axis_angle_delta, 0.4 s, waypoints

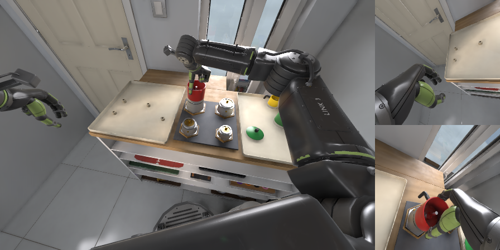R 610 -166 148, 0 0 -100, 70 -72 -1, 86, tips 15 -6 125, 25 95 126, 6 95 125, -10 40 59, -21 39 53. L 445 335 204, 1 -1 -100, -99 -17 0, 31, tips 16 -24 124, 23 -69 125, 6 -70 125, -10 -40 66, -21 -39 59. Base. Camera 98 -14 500, 62 -13 -77, -20 -98 0

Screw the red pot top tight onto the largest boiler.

right position: -0.2 0.1 -0.3; rotation: -0.01 0.02 -1.00 35.8; gripper: 7.0; thumb: 0.2 1.8 0.3; index: -0.1 -1.2 0.1; middle: 0.0 -0.9 0.0; ring: 0.0 0.1 -0.2; little: 0.0 0.1 -0.1
left position: 0.0 0.0 0.0; rotation: 0.67 -0.71 -0.23 0.1; gripper: 3.0; thumb: 0.0 0.0 0.0; index: 0.0 0.0 0.0; middle: 0.0 0.0 0.0; ring: 0.0 0.0 0.0; little: 0.0 0.0 0.0
base: 0.0 0.0 0.0
